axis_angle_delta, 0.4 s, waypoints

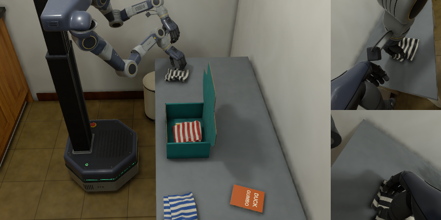R 533 86 841, 4 -1 -100, 94 -34 4, 36, tips 15 22 124, 21 72 125, 4 73 126, -13 73 121, -27 75 109. L 488 244 922, 2 -3 -100, -63 78 -3, 42, tips 15 -18 124, 21 -75 125, 4 -75 125, -13 -76 122, -28 -78 109. Base. Camera 399 -1558 2044, 3 72 -69, 100 -4 0

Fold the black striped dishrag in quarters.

right position: 0.6 0.3 -2.1; rotation: 0.06 0.01 -1.00 5.8; gripper: 3.6; thumb: 0.0 0.1 0.0; index: 0.0 0.0 0.0; middle: 0.0 0.0 0.0; ring: 0.0 0.0 0.0; little: 0.0 -0.1 0.0
left position: 0.0 0.0 0.0; gripper: 4.2; thumb: 0.0 0.0 0.0; index: 0.0 0.0 0.0; middle: 0.0 0.0 0.0; ring: 0.0 0.0 0.0; little: 0.0 0.0 0.0
base: 0.0 0.0 0.0
